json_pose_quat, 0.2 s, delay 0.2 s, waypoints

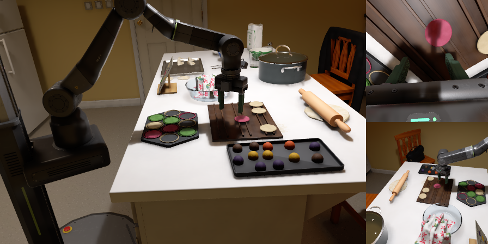R 619 -289 76, -1 0 -100, 48 -88 0, 68. Base. Camera 55 -1146 503, 36 83 -42, 90 -42 -7
{"arm": {"position": [0.619, -0.289, 0.076], "rotation": [0.001, -0.969, -0.247, 0.003], "gripper": 0.068}, "base": [0.000, 0.000, 0.000]}

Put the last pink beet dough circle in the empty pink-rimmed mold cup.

{"arm": {"position": [0.660, -0.295, 0.060], "rotation": [0.002, -0.925, -0.380, 0.004]}, "base": [0.000, 0.000, -0.001]}
